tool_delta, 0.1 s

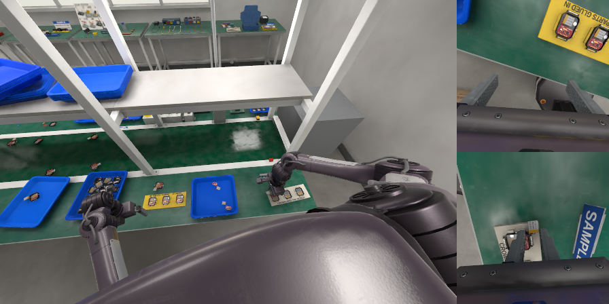R 227 786 309, 0 100 -1, -19 1 98, 23. L -431 717 156, 0 100 0, 94 0 35, 110. Base. Camera 825, 0 81 59, 100 0 0

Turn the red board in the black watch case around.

R516500499500500500500 L499499501500500500500 B500500500
